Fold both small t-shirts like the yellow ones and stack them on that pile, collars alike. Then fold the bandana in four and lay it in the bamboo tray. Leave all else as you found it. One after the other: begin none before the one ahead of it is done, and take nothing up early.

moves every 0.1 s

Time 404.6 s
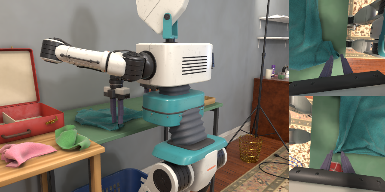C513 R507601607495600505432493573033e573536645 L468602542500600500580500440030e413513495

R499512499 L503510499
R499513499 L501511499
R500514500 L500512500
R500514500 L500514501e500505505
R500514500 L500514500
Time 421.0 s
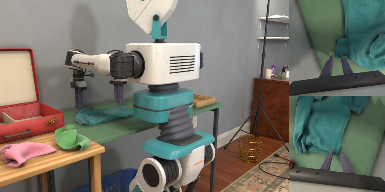C513 R460604652505600495432507573033e532535649 L399605626494600506560509420030e419526549

R500514500 L500511500
R500514500 L501512500
R500512500 L500511500
R500507500 L500506500
hold
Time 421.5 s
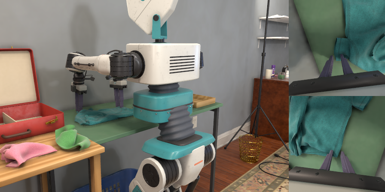C513 R460609652505600495432507573033e531538649 L400610625494600506560509420030e420528549

L500500500
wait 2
R500502500 L500501500
R500503500 L500503500
R500503500 L500504501
R500503500
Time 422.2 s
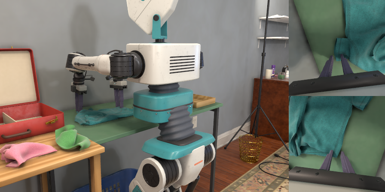C513 R460610652504600495432507573033e531539649 L400610626494600506560509420030e420529549

R500503500 L500504500
hold
R500503500
R500503500500500500494 L500504500500500500495
R501503499
R502503498500500500489 L501504499500500500490
R502503498 L502503498
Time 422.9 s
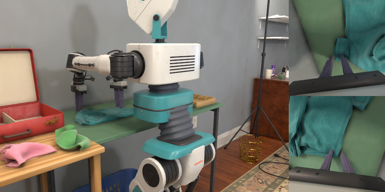C513 R460610652504600495432506573025e532539649 L400610625494600506560508420030e420529549

R502503499500500500491 L502504498500500500485
R502504499 L500503499
R502504499500500499493 L501503498500500500495
R502504499 L501504498
R502504499500500500497 L501504498500500500497
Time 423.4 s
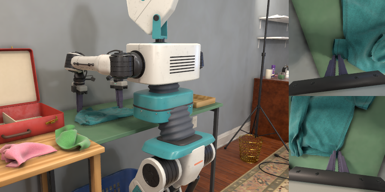C513 R461610651504600495432507573009e532539649 L401610625494600506560509420010e418528548

R503504498 L501504497
L501504497500500500495
R503504498 L502504497
R503505498 L502505497
L501505498
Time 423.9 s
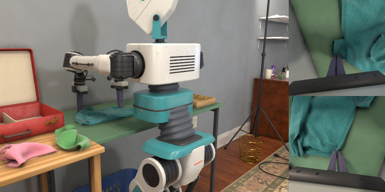C513 R461610650503600495432506573005e534539650 L401610624494600507560509420002e417528546

R502504499
hold
hold
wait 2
L499499500501500501500
L499497499502500502500
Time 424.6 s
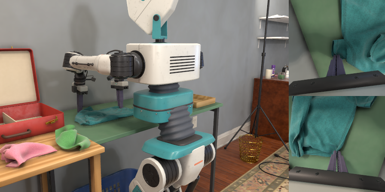C513 R461610650503600495432506573005e534539650 L401610623493599508559510420002e417527546

L498496500503499503500
L498494502503499503500
L496494504503500504500
L495495505504500504500
L494496507505499504500
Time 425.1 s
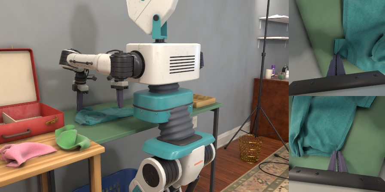C513 R461610650504600495432506573005e534539650 L400607625487598514559519421002e414524543

L493497508506499504500
L492498510506499505500
L492498510505499504500
L495499507
L498500502501500501500
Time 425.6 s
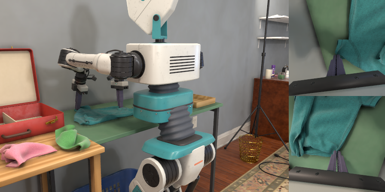C513 R461610650504600495432506573005e534539650 L396606629480596522559530425002e414524542

hold
L499500500
hold
hold
R502500500501500500500 L501493499
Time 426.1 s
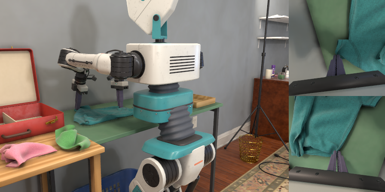C513 R461610650504600495432506573005e534539650 L396606629479595522558530425002e414524541

R502496500502501501500 L502486497
R502494500503501501500 L503482495501499501500
R501492500503500502500 L504481493
R502492499503500502500 L506480491
R502493498503500503500 L509480489
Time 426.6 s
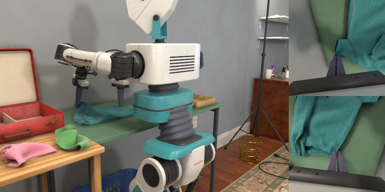C513 R462607650501600500432501574005e537537651 L398596626478595523559532425002e411517537

R502494497503500503500 L511480487500499500500
R502494497503500503500 L512482486
R503495498503500502500 L511485487500499499500
R503497498502500502500 L511488488
R502498497502500502500 L511491488500499500500
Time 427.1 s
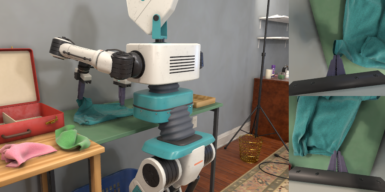C513 R464604648496600505432493573005e541536653 L404587619478595523560532426002e409511530

R502498497502500502500 L510492488
R503498497502500501500 L510494487
R503498498502500501500 L510495487
R502498498502500502500 L512496487e498492489
R502499497502500502500 L512497487501499500500e498493489
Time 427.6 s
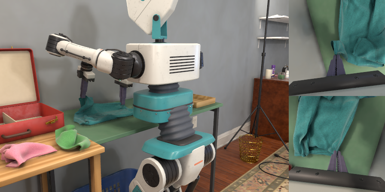C513 R465603647492599509433488573005e544536654 L410584612478595523560532427002e408507524

R503499497502500502500 L512498487e498495490
R503499497 L512499486e498496491
R503499497501500502500 L512498486
R503500497502500502500 L512499486500499499500
R503500497502500502500 L512501486
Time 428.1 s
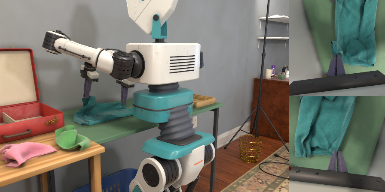C513 R467602645488599513433483573005e547536655 L417583604477594524561533428002e406505519

R502500497502500502500 L511502487
R503501498502500501500 L510504488
R503501498502500501500 L510505487500499500500
R502501498502500502500 L511506487
R502501497502500502500 L512507487
